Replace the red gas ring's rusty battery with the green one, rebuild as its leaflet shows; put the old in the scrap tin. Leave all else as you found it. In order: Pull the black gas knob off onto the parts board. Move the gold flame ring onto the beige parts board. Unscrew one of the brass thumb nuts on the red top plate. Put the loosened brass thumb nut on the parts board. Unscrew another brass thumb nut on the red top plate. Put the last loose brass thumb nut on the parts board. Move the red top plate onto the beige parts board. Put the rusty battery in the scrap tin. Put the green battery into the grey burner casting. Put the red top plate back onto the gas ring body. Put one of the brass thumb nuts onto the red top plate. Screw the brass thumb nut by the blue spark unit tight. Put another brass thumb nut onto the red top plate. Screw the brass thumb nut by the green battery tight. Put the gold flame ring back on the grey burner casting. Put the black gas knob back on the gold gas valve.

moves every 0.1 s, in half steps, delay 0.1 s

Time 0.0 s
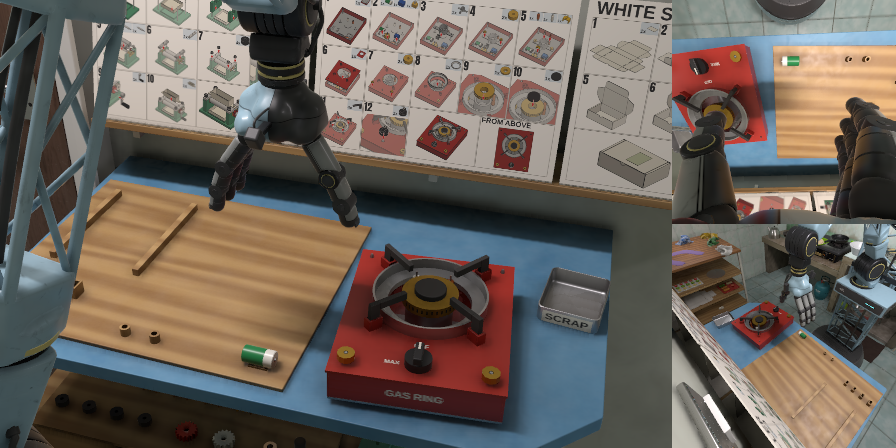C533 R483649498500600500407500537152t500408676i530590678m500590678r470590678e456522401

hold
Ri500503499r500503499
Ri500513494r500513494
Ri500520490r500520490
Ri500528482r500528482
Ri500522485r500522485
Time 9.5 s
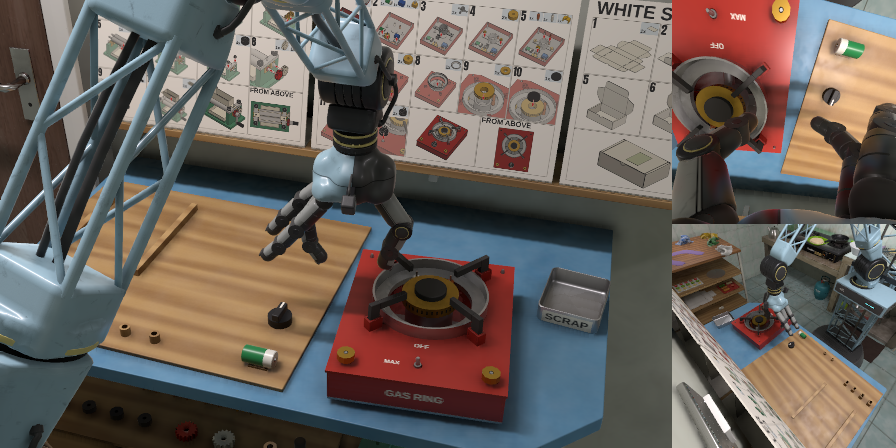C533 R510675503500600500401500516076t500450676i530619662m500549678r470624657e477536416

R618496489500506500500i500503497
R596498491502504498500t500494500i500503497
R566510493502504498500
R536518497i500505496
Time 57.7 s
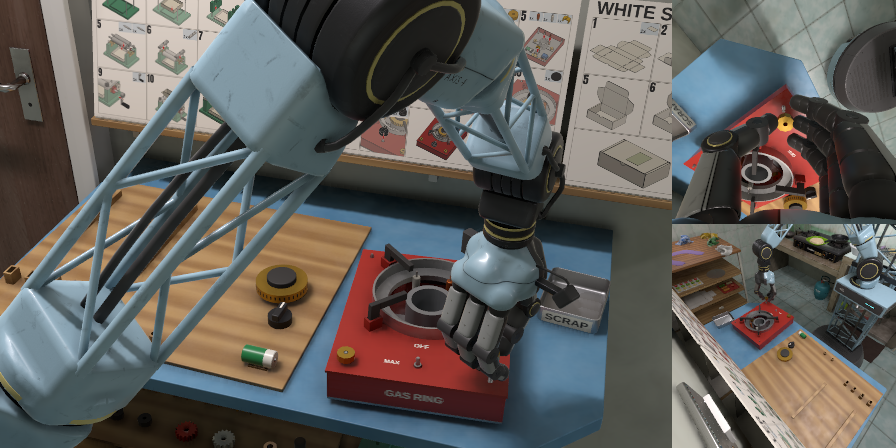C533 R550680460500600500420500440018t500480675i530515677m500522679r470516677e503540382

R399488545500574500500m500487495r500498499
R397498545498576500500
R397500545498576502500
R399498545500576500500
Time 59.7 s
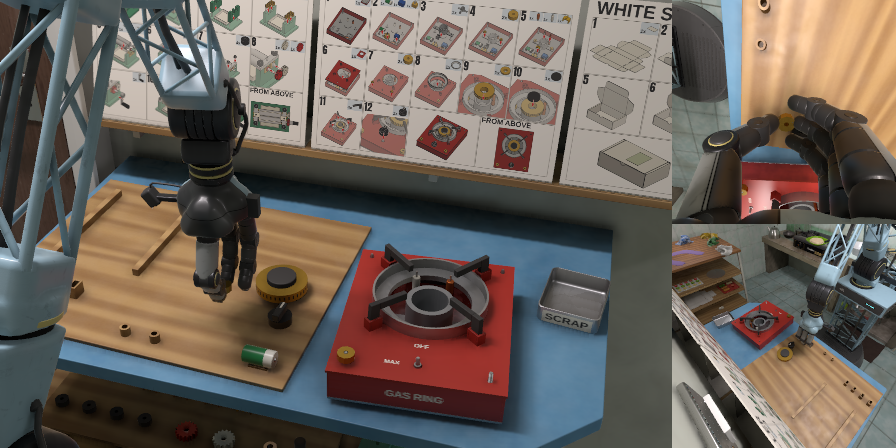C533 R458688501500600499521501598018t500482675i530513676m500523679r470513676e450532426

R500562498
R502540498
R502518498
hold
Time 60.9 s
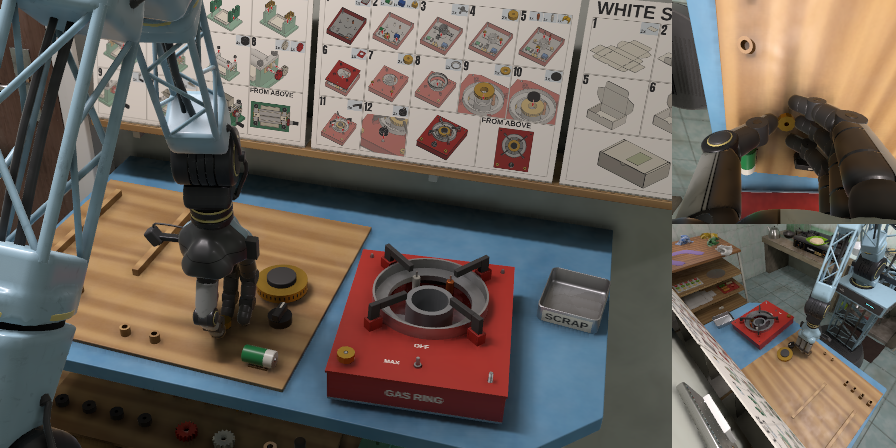C533 R457702501500600500523500597021t500480675i530514676m500525679r470514676e451538435

R502402500t500493500i500508501m500505499r500507501
R509400495498514500500t500492500i500510501r500510501
R520412487498530500500i500509501m500502499r500509501
R531444479498562500500i500506501m500499499r500506501
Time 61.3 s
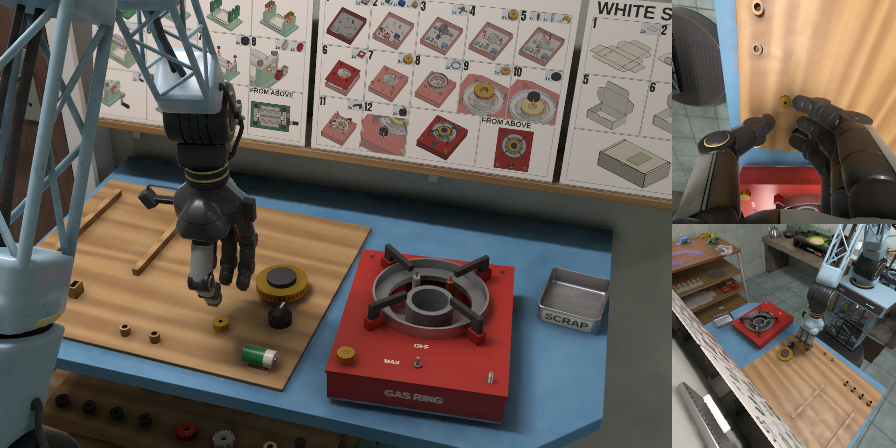C533 R458682500501600501529499596031t500474675i530522677m500529678r470522677e447528420

R537472475500588500500t500498500m500498500r500503501
R544494470498604500500r500502501
R550500467498606500500
R550500465500606500500
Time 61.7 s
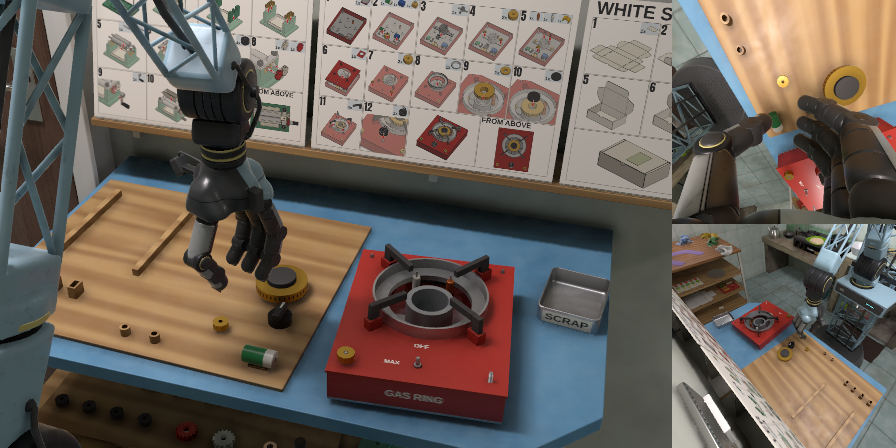C533 R465676495500600500573500568033t500472675i530526678m500528678r470526678e444526416

R550500467500606498500
R550500465500608498500
R550500465500608498500
R550500465500606498500e499498496
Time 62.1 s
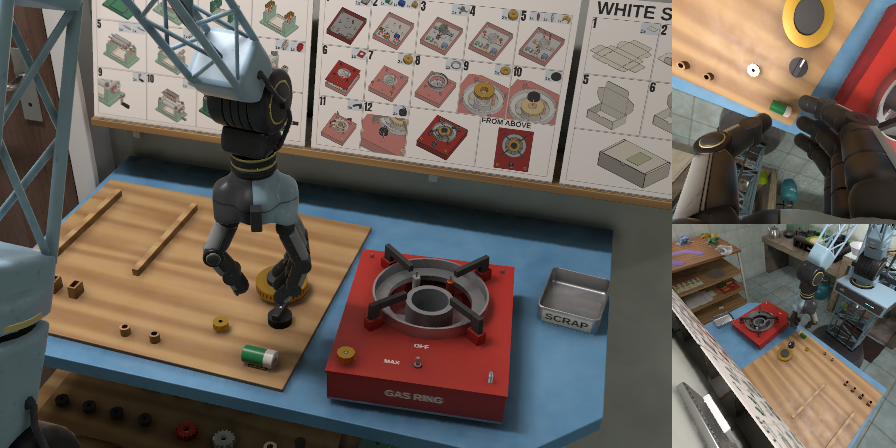C533 R475676489500600500600500500032t500471675i530526678m500527678r470527678e442525415

R550498467500606500500
R552500466498606500500
R550500467498606498500
R550500467498606498500
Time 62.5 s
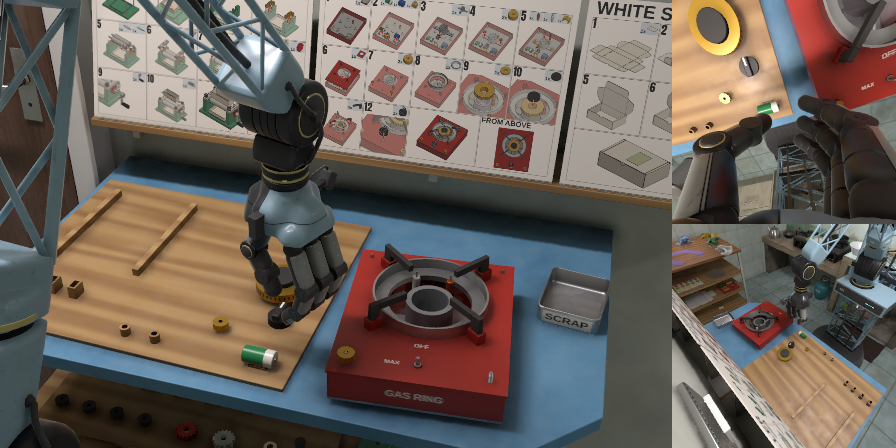C533 R487676481499600500566500425032t500471675i530526678m500527678r470527678e441525415

R550500465500606498500
R550500465500606498500
R548502467500606498500
R544502470500600498500
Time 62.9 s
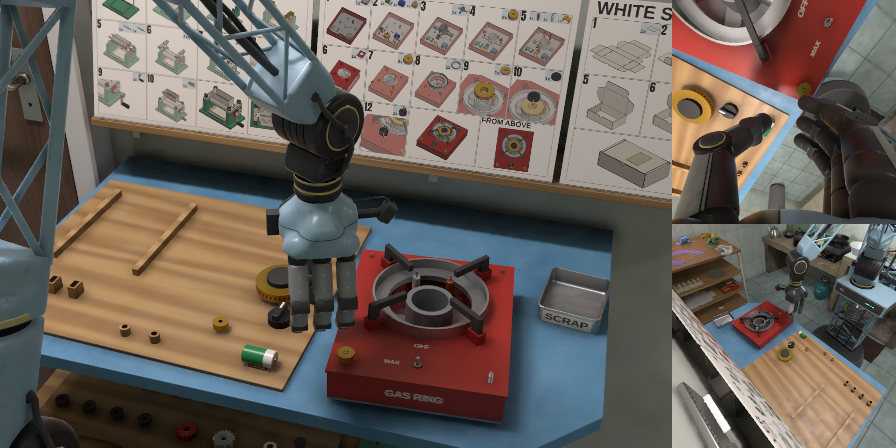C533 R497676474499600500496500400032t500471675i530526678m500527678r470527678e440525417

R539504472500588498500
R528516482498558500500
R515528490498528500500
R508524497500510498500
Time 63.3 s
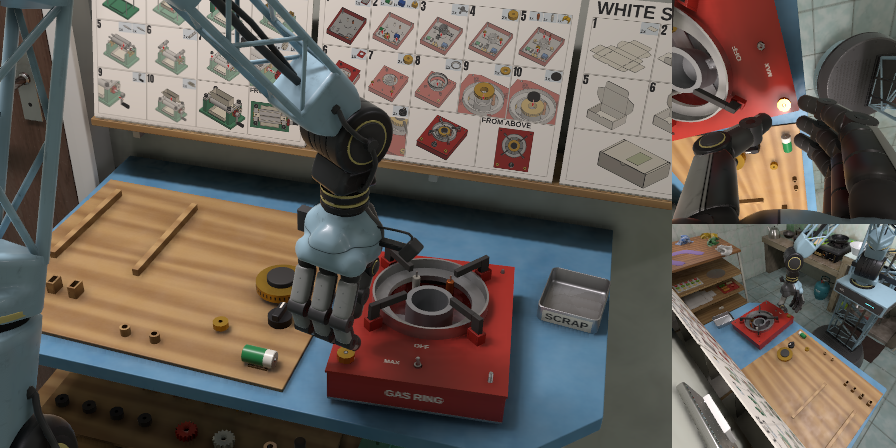C533 R504679469499600500446500416032t500471675i530526678m500527678r470527678e440528421

R502508498
hold
hold
hold
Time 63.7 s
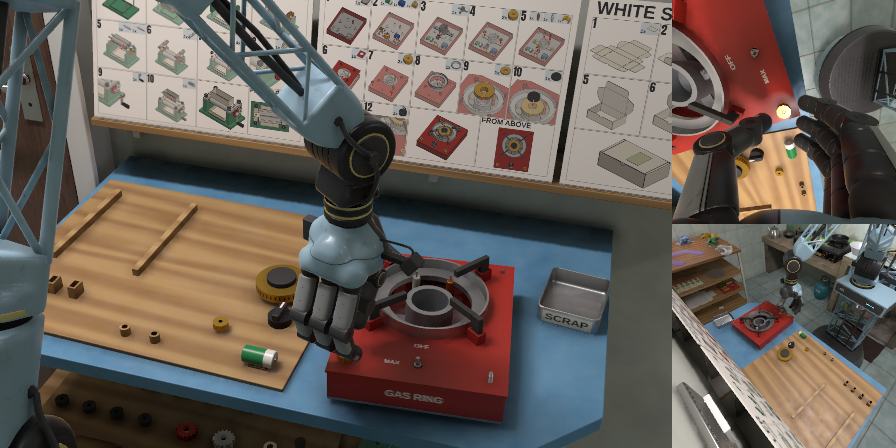C533 R504681469500600501444500417032t500471675i530526678m500527678r470527678e440528422

hold
R500514500
R500528500
R500536500
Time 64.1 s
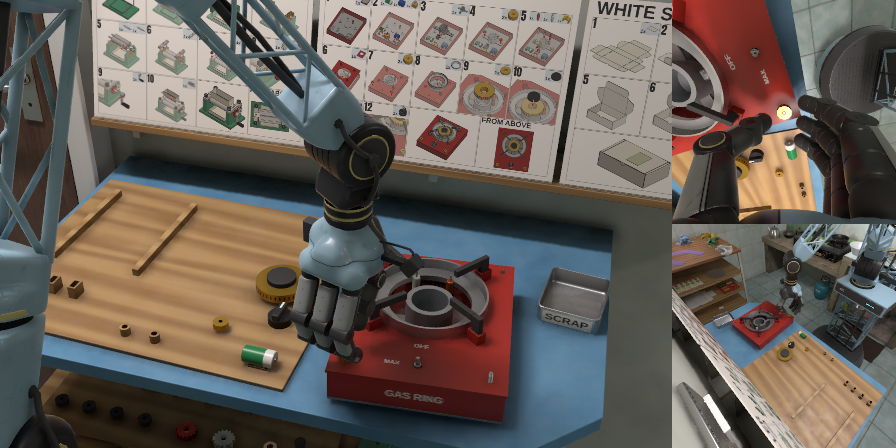C533 R504682469500600501444500417032t500471675i530526678m500527678r470527678e440528422

R498534500
R498528500
R500524500
hold
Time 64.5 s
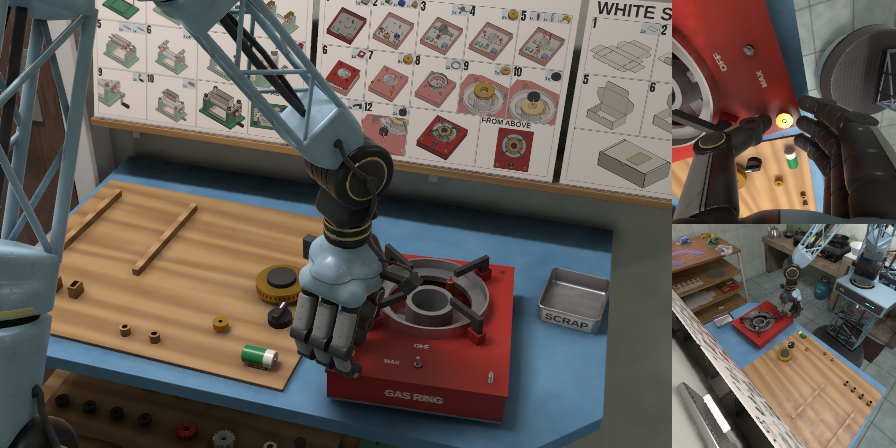C533 R504689469500600500444500417032t500471675i530526678m500527678r470527678e442531427

R500504500
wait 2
R500500500t500501500i500499500m500498500r500499500
R500498500t500504500i500496500m500495500r500496500
hold
Ri500496500m500495500r500496500
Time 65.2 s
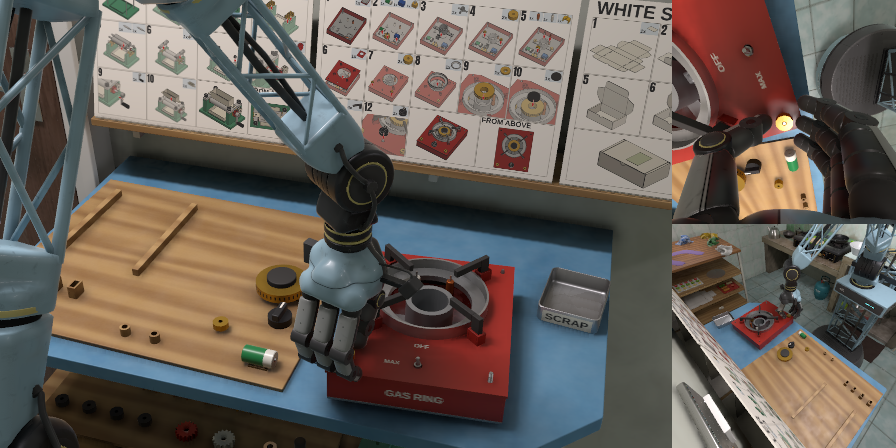C533 R504690469500600500444500417028t500473675i530524678m500524678r470525678e443532428

Rt500504500i500496500m500495500r500496500
R498498500500492502500i500496500r500496500
R498498500500456502500t500501500i500501500m500499499r500501500
R500500500500418500500t500502499i500500499m500498499r500500499
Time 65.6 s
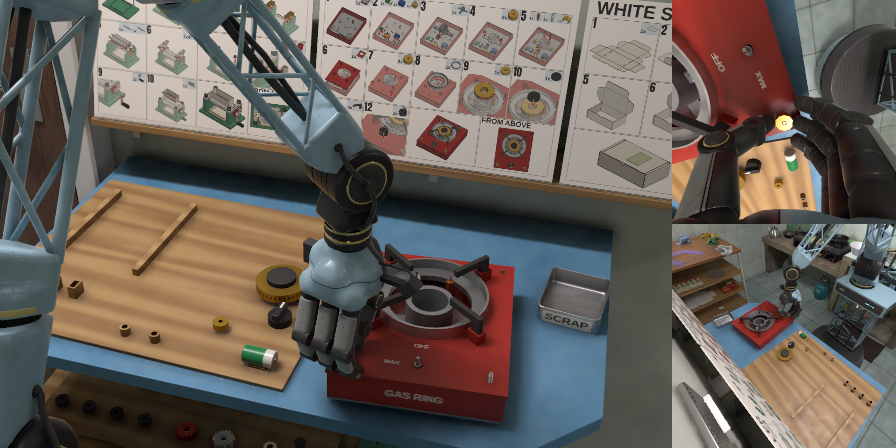C533 R504689469500600500446500416021t500477675i530520678m500521679r470521678e443531428

R502500500500398500500t500506498i500498499m500495498r500498499
R500500500500392500500t500510497i500495499m500493498r500495499
R500500500500392502500t500509497e538492468
R498500498502392502500t500508497i500496499m500492497r500496499
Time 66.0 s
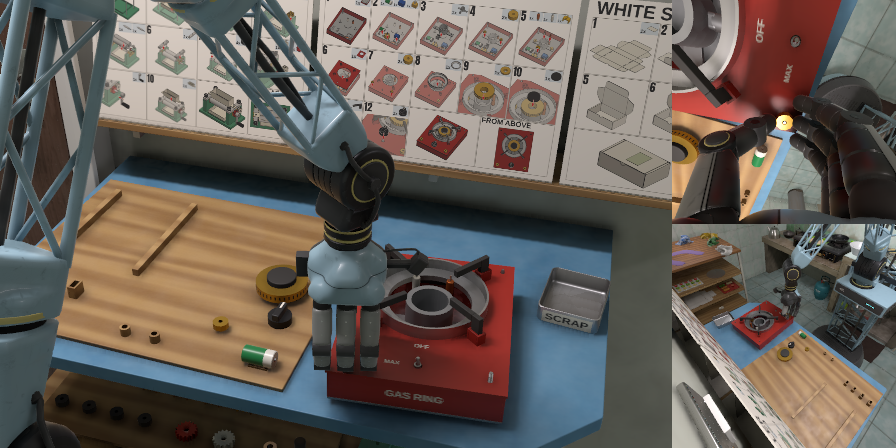C533 R504689469500600500507500400019t500479675i530519677m500521678r470519677e449530424

R500498498502394502500m500491498
R500498498502396500500t500508498
R500500498500398500500r500499500
R500500498500398502500i500499500m500490497r500499500
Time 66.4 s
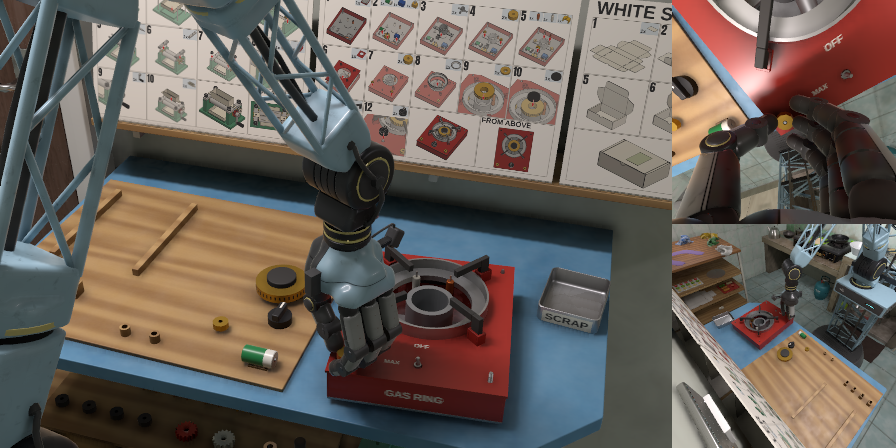C533 R504689469500600500579500439018t500480675i530515676m500521679r470516676e457529417

R500500498500398502500t500508497r500498500
R500500498502398502500t500508497i500498500m500489497
R500500500502398502500
R500500500500398502500
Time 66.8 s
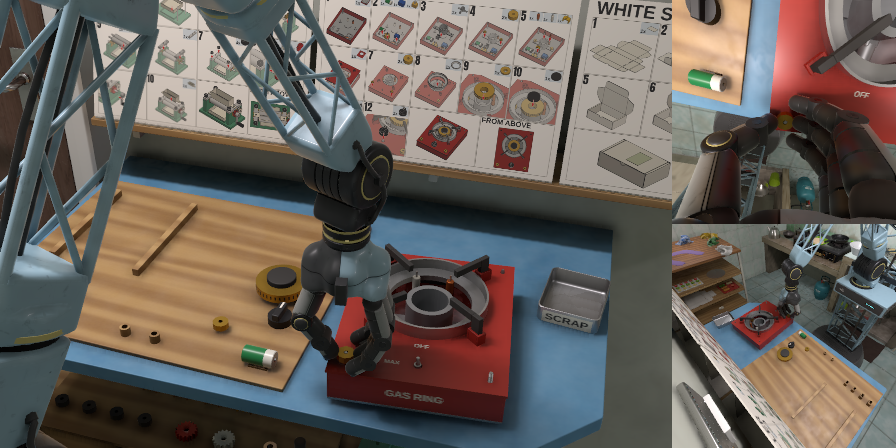C533 R504689469500600500600500498018t500480675i530514676m500521679r470514676e461528413

R500500500500396500500
R500500500502396500500t500506498i500501500m500490497r500501500e535500473
R500500500502398502500i500501501m500491498r500501501
R502500500500398502500t500505499i500502501
